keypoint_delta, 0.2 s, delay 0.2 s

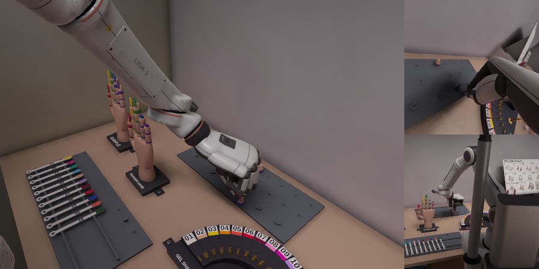R 107 494 503, 16 99 -4, 96 -16 -21, 0, tips 20 58 175, 23 75 178, 9 64 89, -14 61 79, -31 59 72. Base. Camera 548, 1 54 84, 100 -2 0

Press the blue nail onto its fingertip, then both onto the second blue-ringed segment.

R501491499498501499498501499t502511497i503486494m500500500r500500500l501500501
